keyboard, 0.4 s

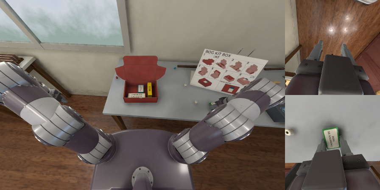R 559 698 337, -2 98 20, 100 1 4, 45. L -524 588 295, 0 100 0, 7 0 -100, 63. Base. Head 0 57. Camera 718, 0 84 54, 100 0 0

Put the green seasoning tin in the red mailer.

R> a6 r51 s5 x3
